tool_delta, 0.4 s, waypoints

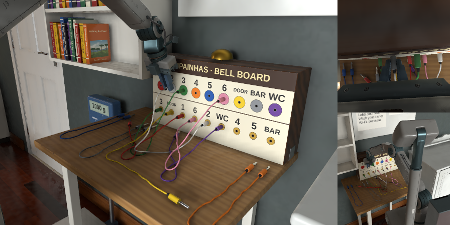R 0 226 961, 27 91 31, 74 0 -67, 12. Camera 394, 0 32 95, 100 -1 0

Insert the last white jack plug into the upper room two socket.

R500500500500501500512
